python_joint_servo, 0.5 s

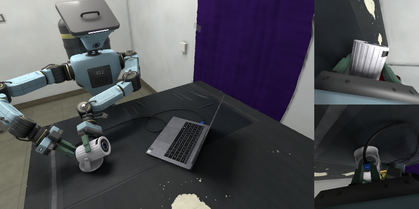R joints 100 57 -109 86 131 -46 128, 555 -249 80, 31 64 -71, -89 45 1, 18. L joints 85 -14 -98 63 26 -72 149, 601 -160 80, 88 -6 -47, 37 -54 76, 81. Torso joints 105. Camera 1222 -149 634, -77 37 -53, 46 89 -6
right.servo_j([1.742, 0.994, -1.901, 1.509, 2.287, -0.811, 2.236])
right.gripper.move(0.018)
left.servo_j([1.481, -0.247, -1.713, 1.093, 0.447, -1.250, 2.594])
left.gripper.move(0.081)
torso.move(0.105)

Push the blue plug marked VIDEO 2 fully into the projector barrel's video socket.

right.servo_j([1.736, 1.000, -1.896, 1.511, 2.289, -0.807, 2.230])
right.gripper.move(0.010)
left.servo_j([1.483, -0.239, -1.709, 1.109, 0.446, -1.253, 2.593])
left.gripper.move(0.071)
